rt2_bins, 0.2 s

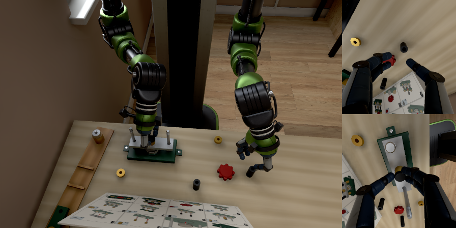R 412 -73 847, -4 0 -100, -99 13 4, 18, tips 0 -18 145, 12 13 146, -12 20 147. L 465 249 853, 0 0 -100, 76 65 -1, 31, tips 0 25 146, 12 -24 147, -12 -24 147. Base. Camera 817 53 1542, -59 -8 -80, -10 99 -2

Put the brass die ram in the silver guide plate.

0 128 127 135 128 128 128 201 128 124 128 128 133 128 128 131 128 130 137 114 129 128 123 191 128 128 128 128 128 128 128 128 128 128 128 128
